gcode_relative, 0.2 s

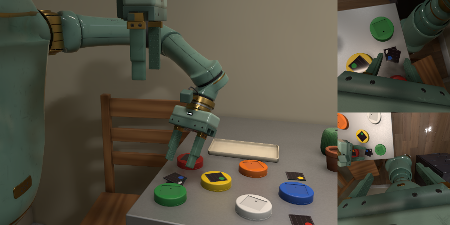R 412 -1 286, 0 0 -100, 0 -100 0, 110. L 448 178 47, -28 -41 -86, -82 57 0, 54. Camera 528 -531 357, -14 95 -27, 99 15 0

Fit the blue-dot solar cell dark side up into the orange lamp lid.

T2 G91 G1 X-2.8 Y0.6 Z-1.3 A0.2 B0.0 C-1.7 S53.7
